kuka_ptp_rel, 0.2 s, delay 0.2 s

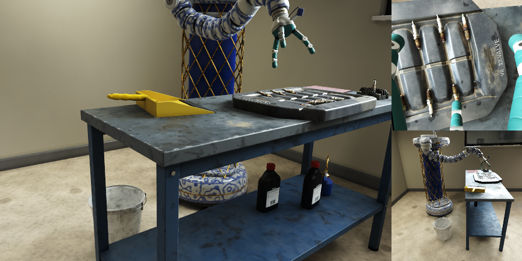R joints -56 26 13 11 0 -30 114, 888 361 997, 51 22 -83, 18 -97 -15, 142, tips 0 -82 147, 71 41 147, -71 41 147. Torso joints 465. Camera 2146 178 1031, -96 -12 -26, -13 99 3

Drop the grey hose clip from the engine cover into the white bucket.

PTP_REL {A1 4.05, A2 -0.21, A3 -1.95, A4 -0.01, A5 0.98, A6 0.44, A7 -1.28}
